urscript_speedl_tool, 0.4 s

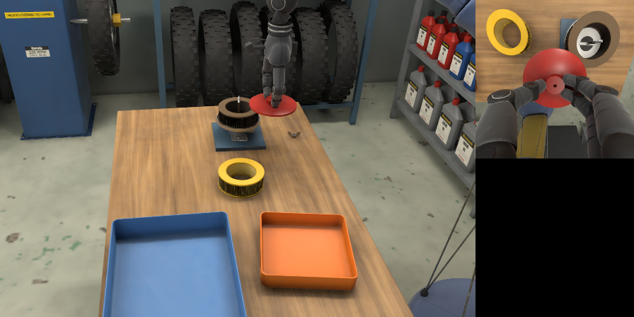R 115 618 1210, -1 100 0, -9 -1 100, 28, tips 0 -27 176, 15 24 178, -15 22 178. Camera 805, 1 56 83, 100 -3 0

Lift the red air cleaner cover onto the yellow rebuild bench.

speedl(in_tool([-0.130, -0.131, 0.088, 0.01, 0.01, -0.15]), a=5)
rq_move(233)
set_thumb([0.000, 0.000, 0.000])
set_index([0.000, 0.000, 0.000])
set_middle([0.000, 0.000, 0.000])
